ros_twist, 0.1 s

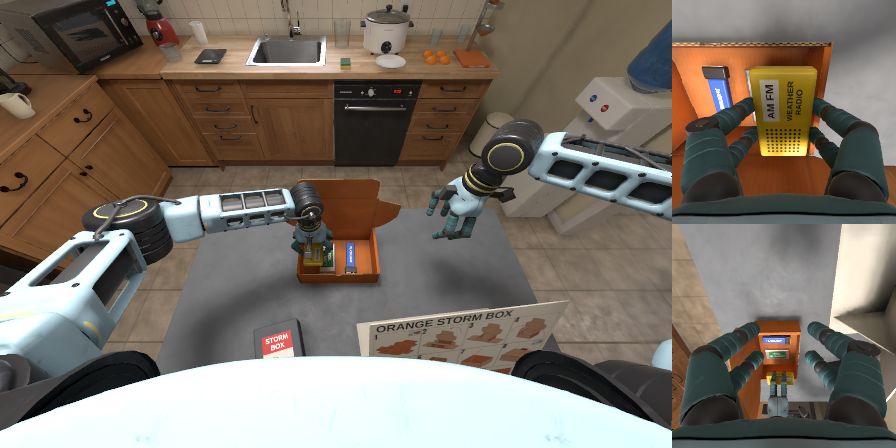R 414 -252 291, 1 11 -99, -100 0 -1, 49, tips 19 -33 130, 19 32 131, -19 32 131, -19 -32 131. L 436 68 120, -1 1 -100, 1 100 1, 53, tips 19 34 131, 19 -35 131, -19 -35 131, -19 34 131. Base. Head 0 57. Camera 124 -1 741, 54 0 -84, 0 -100 0

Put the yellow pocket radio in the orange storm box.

right_twist: {linear: {x: 0.000, y: -0.004, z: -0.001}, angular: {x: 0.00, y: 0.00, z: 0.00}}
right_gripper: {position: 0.049}
right_thumb: {thumb_x: 0.000, thumb_y: 0.000, thumb_z: 0.000}
right_index: {index_x: 0.000, index_y: 0.000, index_z: 0.000}
right_middle: {middle_x: 0.000, middle_y: 0.000, middle_z: 0.000}
right_ring: {ring_x: 0.000, ring_y: 0.000, ring_z: 0.000}
left_twist: {linear: {x: 0.014, y: -0.042, z: -0.222}, angular: {x: 0.00, y: 0.00, z: 0.00}}
left_gripper: {position: 0.038}
left_thumb: {thumb_x: 0.000, thumb_y: 0.000, thumb_z: 0.000}
left_index: {index_x: 0.000, index_y: 0.000, index_z: 0.000}
left_middle: {middle_x: 0.000, middle_y: 0.000, middle_z: 0.000}
left_ring: {ring_x: 0.000, ring_y: 0.000, ring_z: 0.000}
cmd_vel: {linear: {x: 0.000, y: 0.000}, angular: {z: 0.00}}
head: {pan: 0.00, tilt: 0.00}
